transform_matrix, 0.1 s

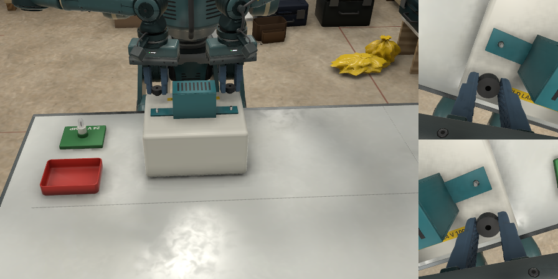R 423 -92 166, 1 0 -100, -15 -99 0, 25. L 425 83 167, 1 0 -100, 15 -99 1, 25. Base. Camera 1488 -36 790, -81 5 -59, 6 100 0
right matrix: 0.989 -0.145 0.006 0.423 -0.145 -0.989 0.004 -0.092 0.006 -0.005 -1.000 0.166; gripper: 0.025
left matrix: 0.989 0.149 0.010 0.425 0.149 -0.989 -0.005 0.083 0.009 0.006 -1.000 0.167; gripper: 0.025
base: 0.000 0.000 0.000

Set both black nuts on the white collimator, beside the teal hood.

right matrix: 0.998 -0.064 0.000 0.414 -0.064 -0.998 0.003 -0.093 0.000 -0.003 -1.000 0.155; gripper: 0.017
left matrix: 0.997 0.072 0.001 0.415 0.072 -0.997 0.000 0.083 0.001 0.000 -1.000 0.155; gripper: 0.017
